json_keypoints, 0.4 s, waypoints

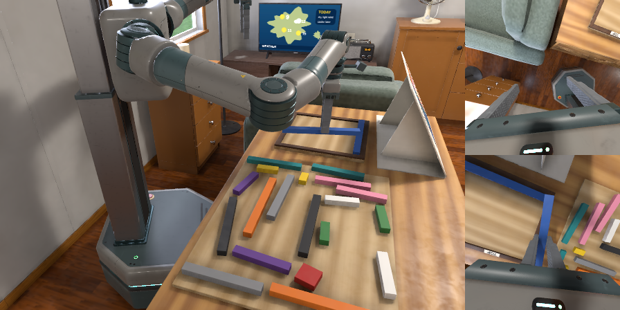R 624 -254 112, 0 -1 -100, -23 -97 1, 21. L 433 360 293, 0 0 -100, 0 -100 0, 128. Base. Camera 276 -1203 595, 5 86 -51, 100 -7 -3
{"right": {"points": [623.1, -253.4, 231.8, 628.3, -234.5, 111.6, 618.7, -274.5, 112.0]}, "left": {"points": [433.6, 360.1, 413.3, 433.5, 286.3, 293.2, 433.3, 434.3, 293.4]}, "base": [0.0, 0.0, 0.000]}

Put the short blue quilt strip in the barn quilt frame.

{"right": {"points": [640.3, -221.7, 227.7, 649.5, -204.9, 107.7, 632.9, -239.3, 107.7]}, "left": {"points": [433.5, 360.3, 413.2, 433.4, 286.4, 293.2, 433.3, 434.4, 293.3]}, "base": [0.1, 0.0, 0.000]}
